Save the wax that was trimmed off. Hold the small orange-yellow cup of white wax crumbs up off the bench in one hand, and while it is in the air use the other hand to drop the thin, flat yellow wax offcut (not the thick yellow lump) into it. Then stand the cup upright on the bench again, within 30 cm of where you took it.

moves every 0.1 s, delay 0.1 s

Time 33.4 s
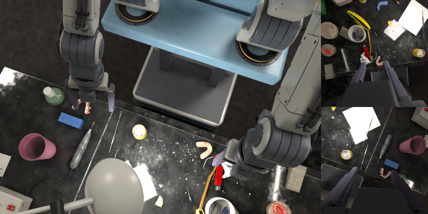C575 R456668294484596478401484501080e480555360 L538660254490599487408496539041e564556322

R516542481490480500500 L469539478492502505500
R513530488493485499500 L477529484494501504500
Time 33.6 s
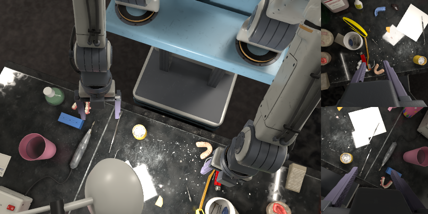C575 R459676289486595470402482489080e478556353 L532668250488598483409495540041e561558315

R507519492495490499500 L484520489496501503500
R504514494496492499500 L487515492497500502500
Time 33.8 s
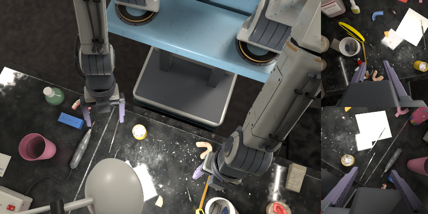C575 R461681288490593466403483482080e477558347 L529673247485597480409495541041e558561310

R505513495496492498500 L489514492497500501500
R507513496497492497500 L489513492497500501500
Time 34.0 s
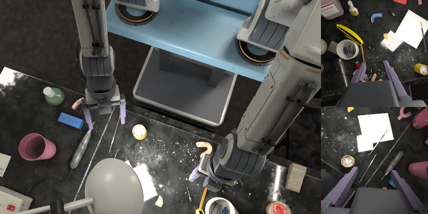C575 R461683286491593463404482478080e476559344 L526675246484596478409495541041e557562308

R508515495497490496500 L486517491496501501500
R510519494495486494500 L480524488495501502500
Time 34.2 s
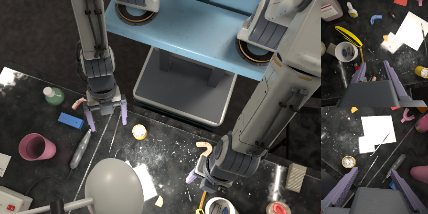C575 R463686286495592461405483474080e475560342 L525678245484596477409495541041e555563306

R513523495494482492500 L475532484494501503500
R515523497493480490500 L472535482493501503500
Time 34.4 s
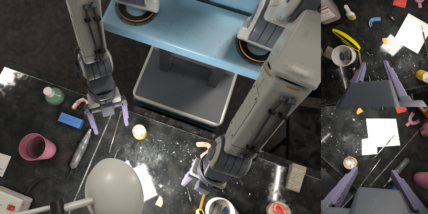C575 R464689285501591459407486466080e473562338 L521682243483595474409495542041e553565303

R517521500492480488500 L472536482492501503500
R518518504492480487500 L472535483492501502500
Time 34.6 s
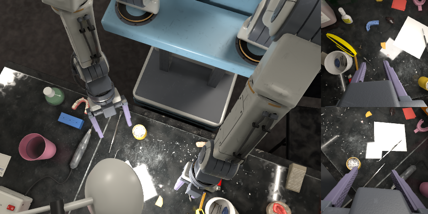C575 R467693284511589456411489456080e469565333 L517688239481594471410495543041e549568298

R518515506492480487500 L472534484492501502500
R518513509492480487500 L472533483492500502500
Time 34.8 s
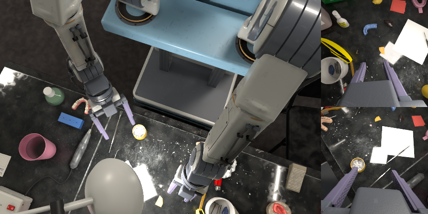C575 R470696285523586454416494446080e463569329 L512694236480592467410496543041e545573294

R517512510492481488500 L473532484492500502500
R515510511492482488500 L475529486492500501500
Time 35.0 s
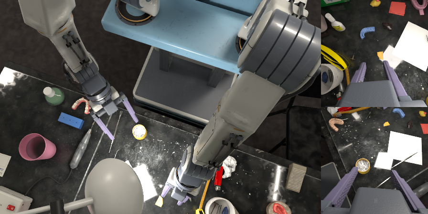C575 R473698286534581453422497437080e458572326 L508700234479590462410497544041e541578290

R513508510493485490500 L478525489493500501500
R510505509495488492500 L484519492495500500500
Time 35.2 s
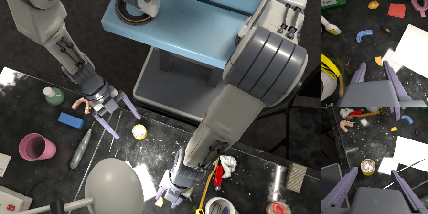C575 R475700288545577454429499429080e452577324 L503705231479588459410499544041e537583287

R508503507496492495500 L489513494
R504501504498496497500 L494507497498500500500
